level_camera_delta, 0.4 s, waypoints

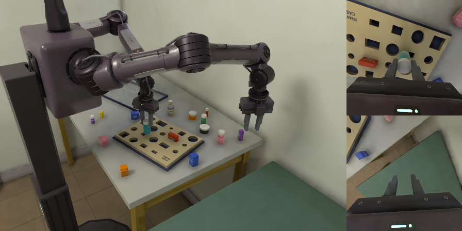R 309 551 849, 0 100 1, 100 0 9, 33. L -114 668 1056, 0 100 1, -88 0 48, 33. Base. Camera 771, 1 51 86, 100 -2 0

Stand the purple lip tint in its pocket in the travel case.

R499498509499500500500 L498500508499500500496 B571543555
